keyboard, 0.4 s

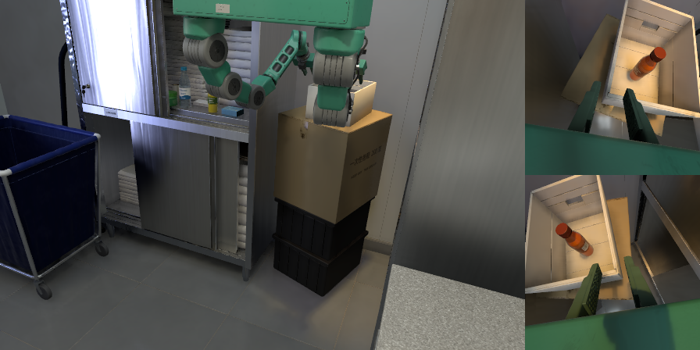R 461 355 1835, 36 72 59, 85 0 -53, 38. L 256 353 1961, 37 72 59, 85 0 -53, 38. Base. Camera 729, 2 43 90, 100 -4 0

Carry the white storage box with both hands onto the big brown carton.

R> a9 r3 s15 L> a10 r4 s15
